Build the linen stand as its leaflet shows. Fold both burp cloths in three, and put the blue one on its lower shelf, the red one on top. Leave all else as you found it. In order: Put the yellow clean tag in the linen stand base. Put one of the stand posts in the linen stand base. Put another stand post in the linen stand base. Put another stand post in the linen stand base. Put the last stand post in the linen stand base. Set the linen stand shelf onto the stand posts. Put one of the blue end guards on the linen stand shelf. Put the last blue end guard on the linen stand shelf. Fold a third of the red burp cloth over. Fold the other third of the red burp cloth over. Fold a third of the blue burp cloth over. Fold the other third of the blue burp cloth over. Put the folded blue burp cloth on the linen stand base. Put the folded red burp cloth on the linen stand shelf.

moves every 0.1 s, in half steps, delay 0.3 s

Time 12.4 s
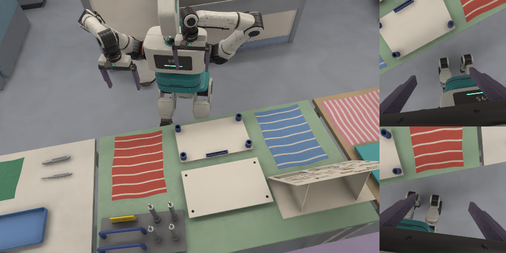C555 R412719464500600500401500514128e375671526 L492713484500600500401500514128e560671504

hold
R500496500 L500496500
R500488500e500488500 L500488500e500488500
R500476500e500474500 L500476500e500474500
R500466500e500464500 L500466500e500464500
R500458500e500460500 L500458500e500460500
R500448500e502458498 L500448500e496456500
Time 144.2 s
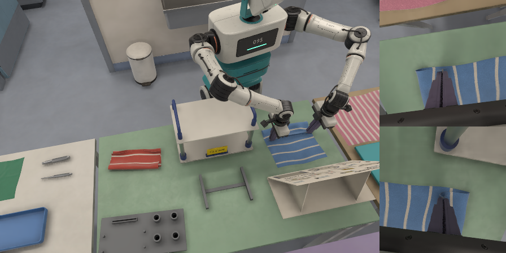C555 R590784428502599510480490598009e522681422 L638784437487599507519509402002e676689496

R500500498 L500500498
R504498482 L502498482
R507498463 L507498463
R510500453 L508500455
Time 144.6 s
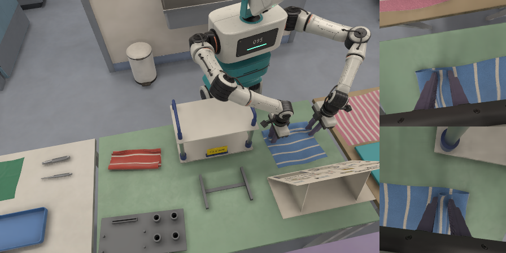C555 R590785428502600510480491598026e522681422 L638784438488599507519509402026e676689496

R510498449498500500512 L508496449498500500512
R511486441494500499500 L509486441494500499500
R512476433490500499500 L510478433490500497500
R516468421486500498500e515486506 L510468421486500496500
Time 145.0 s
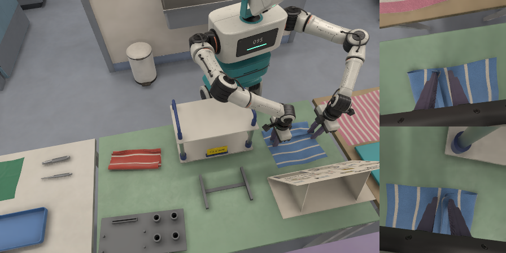C555 R591784420502600510480491598026e523684422 L640784429487599507519509402026e672691490

R517462415482500498500e513480508 L511460415482500496500
R515464427484500496500e511484505 L509464427482500496500
R511474445488500497500e508494503 L507474444486500498500
R506484468492500499500 L504486470
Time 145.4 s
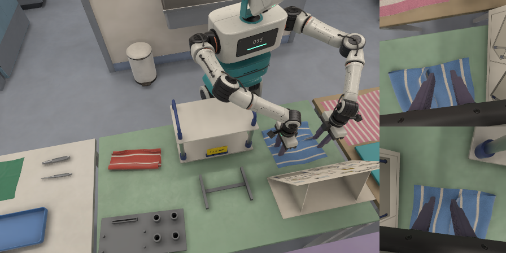C555 R595778404503600502480499598038e526682423 L642778413489599499519501402038e665690484

L501496490
hold
hold
R500526500504500500500 L504526502504498500500
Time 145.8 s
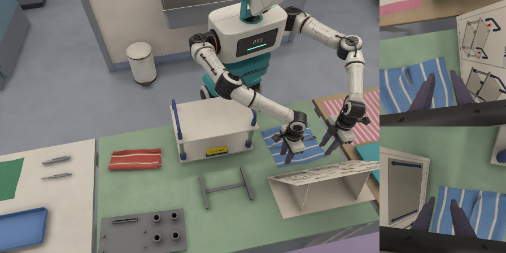C555 R597773394505600494480506598038e527681423 L643773404490599492519494402038e663690482

R500550500508498501500 L505548505508496501500
R502556502510498501500 L503556504508496501500
R502548500506498501500 L503548504506498501500
R500536500 L504536502
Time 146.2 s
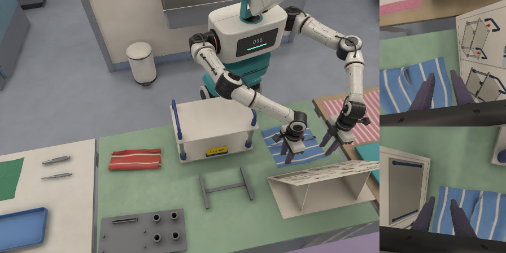C555 R596777394504600496480505598038e529685424 L644777404490599493520495402038e661693480

R500526500500500500500 L500526500
L500512500500500498500
R498508502500500500491 L500506502502500498491
R498508504 L500506504
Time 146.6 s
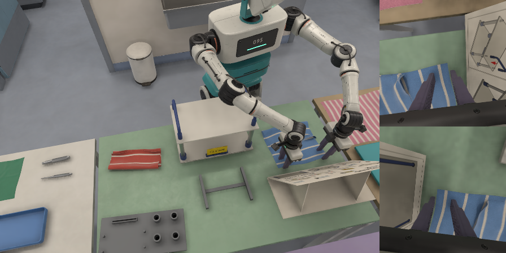C555 R597787395504600500479500598038e531692424 L645786404489599497521499402038e658698478

R497508508500500500481 L499506508500500500481
R497508510 L499506510
R497508508500500500490 L499506510500500500491
R497508510 L499506510
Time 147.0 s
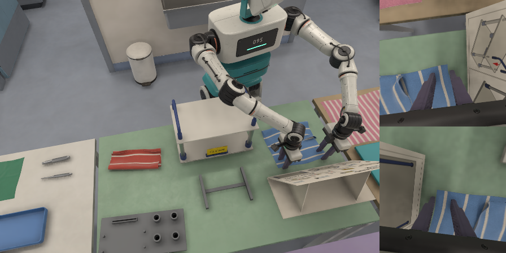C555 R597787395504600501479500598032e531692424 L644786405490599498521500402020e658698478

R497508510500500500495 L499506510500500500495
R497508512500500500495 L499506512500500500495e509490505
R497508512 L499506512
hold
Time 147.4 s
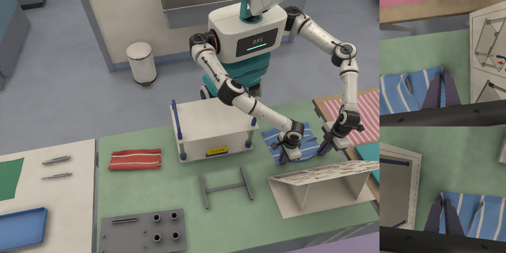C555 R596787397504600501479500598004e530691424 L644786407490599497521499402003e660697480

hold
hold
R494484513500500500500 L500484512500500500500
R491460525498500500500 L499460526498500500500
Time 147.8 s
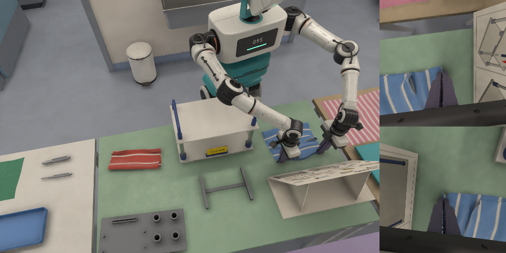C555 R596787398504600500479501598003e529690424 L644786408490599497521499402003e661695481

R489442539494500499500 L495440542494500499500
R487442557492500499500 L491440557492500499500
R483456568492500499500e477430505 L487456569492500499500
R482474576492500499500e487442508 L486474579494500499500
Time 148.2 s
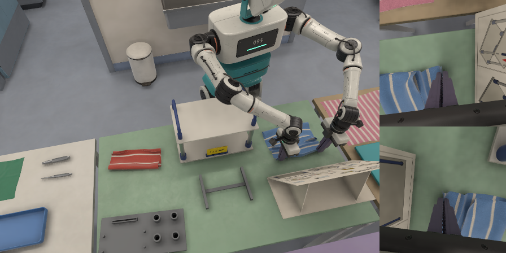C555 R595781402504600499479502598003e525682422 L643781412491599495521497402003e668689486

R482498578494500499500e497464508 L486498579494500499500
R483520572494500499500 L487520575494500499500
R487534559494500499500 L488534563494500499500
R490540547 L492540549
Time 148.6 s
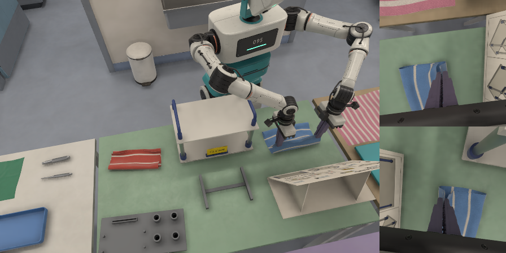C555 R591773418506599492479510597003e521670424 L640772427492599488521490403003e679682501

R492540535498500502500 L494542535498500498500
R493536525498500502523 L495538524498500498523
R496522514 L498522514
R500508504
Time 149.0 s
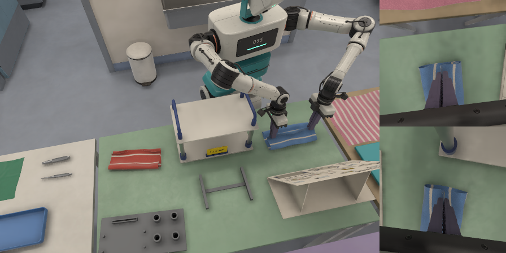C555 R589780430507599488479513597003e525670425 L637780440492598484521486403003e683685507

L500502500
hold
hold
hold
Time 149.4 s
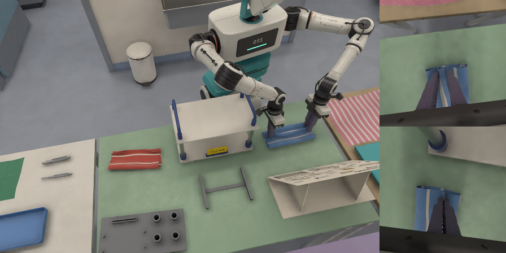C555 R588784432506599487479514597003e527671425 L637784442493598484521485403026e683686508

hold
R500500504 L500500504
R496500520 L496500520
R491500537 L491500537
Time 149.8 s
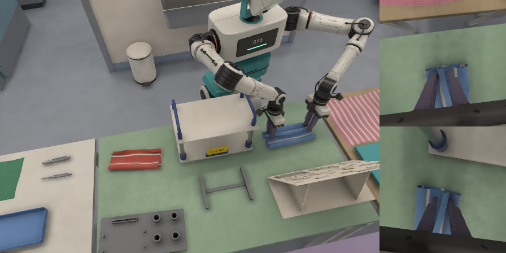C555 R588784432506599487479514597026e527671425 L637784442493598484521486403026e683686508

R490500547 L490500549
R490496545502500500524e511486507 L490496545502500500524e509492523
R496476516506500501500 L496476518506498497500e497478496
R498454484512502503500 L500456488513498496500
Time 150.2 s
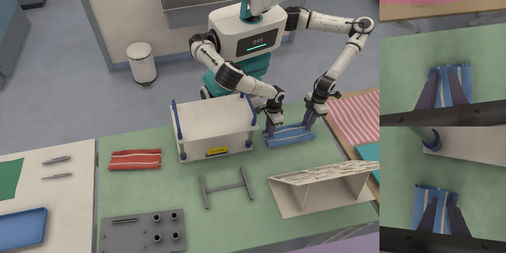C555 R587784438506599487479514597026e528670426 L635784448493598484521485403026e685686512

R500450468513502506500 L500450470517500494500
R502458468511500505500 L500458468515500496500
R502474480 L502474480506500497500
L500492496502500498500
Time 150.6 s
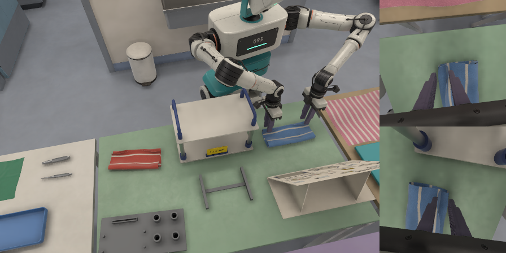C555 R586777439505600492479508597047e524666425 L635777450495599490522491403049e683681508

hold
hold
R500520502 L504520500500502500500
R499540508500502500500 L505540505
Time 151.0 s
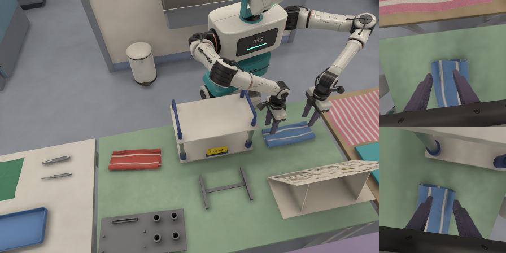C555 R586773436503600496479504598050e522666425 L635773447497600495522496402050e681679505

R499546512500504500500 L503546508500502500500
R498542514 L501542510
R499534512 L499534510498502500500
R497528508 L499526508
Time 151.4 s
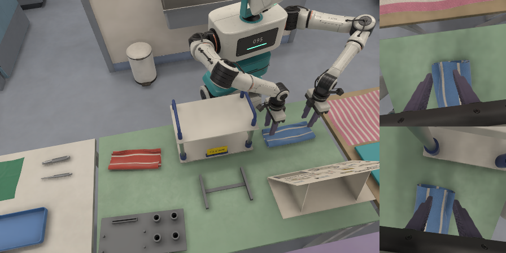C555 R586778437503600496480504598050e524670425 L635778447497600495520496402050e681682504

R500522504 L500522504500500500500
R500518502 L500520502
R500510500
R500508500500500500486 L500508502500500500487
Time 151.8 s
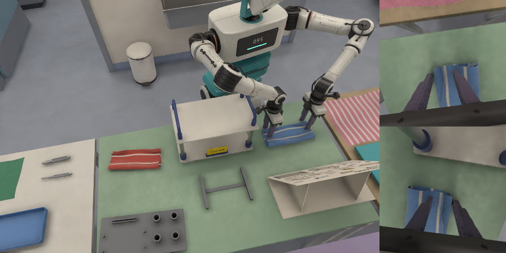C555 R586786439503600496481504598050e527673424 L635785449498600495519495402050e681686504

R501508494 L500508496
R501508490500500500474 L501508490500500502474
R502508484498500500500 L503508488
R502508482496500500462 L503508492500500500490
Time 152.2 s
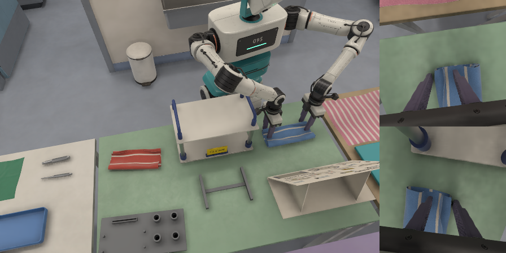C555 R586787439503600495481505598050e527674424 L635787449498600494519495402050e681686503

R499508490496500500500 L503508490496500500490
R499508492496500500493 L503508490494500499492
R499508490494500499493 L503508492492500499493e500496502
R497508492492500499500e511492507 L502508496492500497494
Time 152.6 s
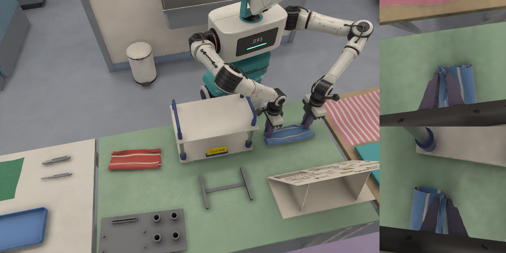C555 R586787437503600493481508598014e527673425 L635786447498600492519493402015e681686503

R497508496494500499500 L502508498496500500494
L502508498500500500495
hold
hold
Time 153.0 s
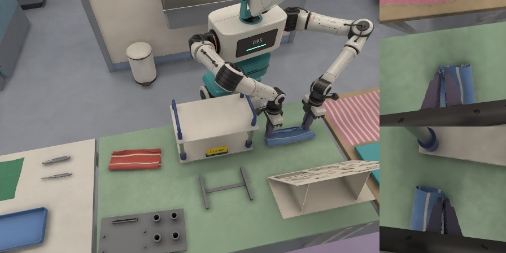C555 R587786436505599488481513597005e529671426 L635786445499599486519487403011e681685504

hold
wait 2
R499488490500500500500 L505488493500500500500
R500468482498500500500 L506468485498500500500
R503450472494500497500 L507450473494500499500
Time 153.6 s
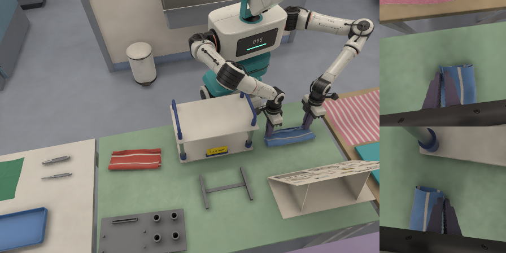C555 R587786435505599487481514597005e529671426 L635786445499599486519486403009e681685504

R506442467492500497500 L507442463492500499500
R507450463492500497500 L507450461492500499500
R504464464492500497500 L506464465492500497500
R502482480 L504482480
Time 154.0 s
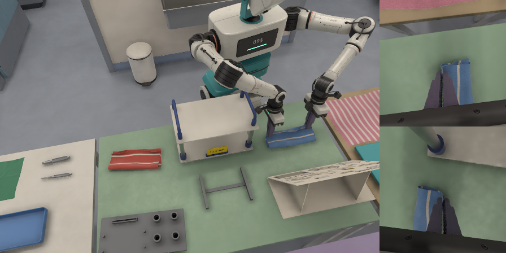C555 R587778431506599484481517597005e525665426 L637778441500599483519483403004e681681505

hold
R500500500
hold
hold
